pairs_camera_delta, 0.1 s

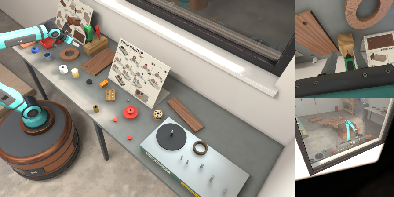R -525 -393 1637, 35 18 92, -77 -50 39, 42. Base. Camera 1175, 2 -63 -77

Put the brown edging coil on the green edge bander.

position x=-35 y=-11 z=+32 rotation rx=+0.8 ry=+6.2 rz=+6.4 grip=+15
